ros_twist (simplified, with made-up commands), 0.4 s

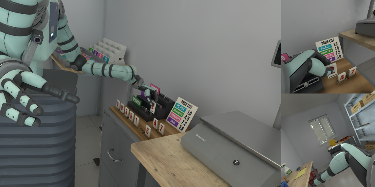R 172 -596 1138, 87 -43 -23, -40 -90 16, 81, tips 13 -10 103, 18 89 104, 3 90 105. L 536 122 843, 19 -55 -81, -95 -33 0, 2, tips 12 -33 104, 17 -47 105, 3 -48 105. Base. Camera 216 -908 1276, 22 92 -34, 97 -19 11

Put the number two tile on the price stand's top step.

right_twist: {linear: {x: 0.000, y: 0.001, z: 0.001}, angular: {x: 0.00, y: 0.00, z: 0.00}}
right_gripper: {position: 0.081}
right_thumb: {thumb_x: 0.000, thumb_y: 0.000, thumb_z: 0.000}
right_index: {index_x: 0.000, index_y: 0.000, index_z: 0.000}
right_middle: {middle_x: 0.000, middle_y: 0.000, middle_z: 0.000}
left_twist: {linear: {x: 0.159, y: 0.161, z: 0.081}, angular: {x: 0.00, y: 0.00, z: 0.00}}
left_gripper: {position: 0.000}
left_thumb: {thumb_x: 0.000, thumb_y: 0.000, thumb_z: 0.000}
left_index: {index_x: 0.000, index_y: 0.000, index_z: 0.000}
left_middle: {middle_x: 0.000, middle_y: 0.000, middle_z: 0.000}
cmd_vel: {linear: {x: 0.000, y: 0.000}, angular: {z: 0.000}}
